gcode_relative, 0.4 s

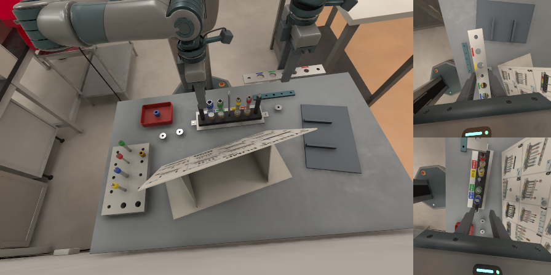R 596 -97 177, 0 0 -100, 97 -25 0, 44. L 632 162 213, 0 0 -100, 97 -25 0, 36. Camera 992 -162 659, -47 6 -88, 32 94 -10

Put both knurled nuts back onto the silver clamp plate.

T1 G91 G1 X-7.2 Y-82.3 Z-44.9
T2 G91 G1 X-18.8 Y-93.5 Z2.5 A0.0 B0.0 C0.0 S0.0
